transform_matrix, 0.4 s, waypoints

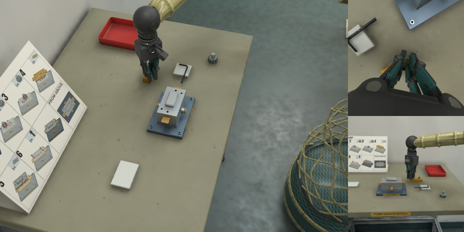R 920 -86 51, -1 0 -100, 91 41 -1, 9. Camera 931 1039 1132, -6 -65 -76, -100 8 0
matrix: -0.409 0.912 -0.008 0.920 0.912 0.409 0.003 -0.086 0.006 -0.006 -1.000 0.051; gripper: 0.009

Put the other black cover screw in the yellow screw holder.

matrix: -0.410 0.912 -0.010 0.919 0.912 0.410 0.004 -0.086 0.008 -0.008 -1.000 0.044; gripper: 0.000
